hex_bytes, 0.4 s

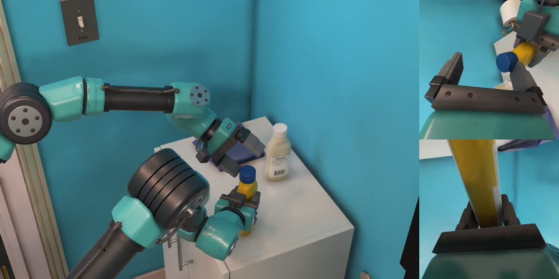R 81 1146 1123, 38 20 90, -92 0 39, 43. L 77 1021 1126, 76 55 -34, -50 84 22, 94. Camera 1261, -1 65 76, 100 1 0

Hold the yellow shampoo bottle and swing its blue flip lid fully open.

8077FF801800800800A097FE7087BC7E68037FA00F
